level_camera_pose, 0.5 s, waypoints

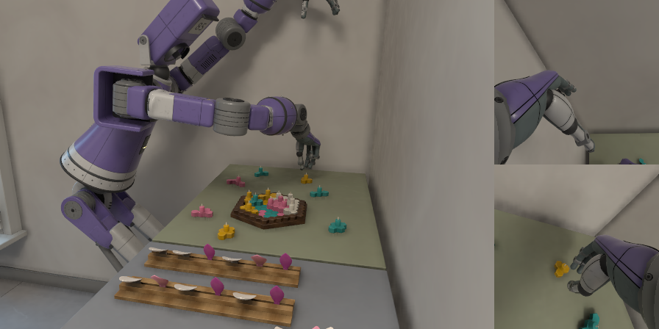R 212 373 1316, -1 100 0, 70 0 72, 22, tips 15 28 124, 24 66 125, 6 65 125, -10 41 66. L 248 -149 1391, 20 95 -23, -97 18 -14, 96, tips 15 12 123, 21 -106 124, 4 -106 125, -13 -107 122. Base. Camera 1251, 0 27 96, 100 -1 0
R553593579499600500570500572022t500500500i500500500m500500500r500500500 L562463598520595477403518486096t500500500i500500500m500500500r500500500 B500500500

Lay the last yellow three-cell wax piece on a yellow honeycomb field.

R556599589500600500573500568023i500501500m500501500
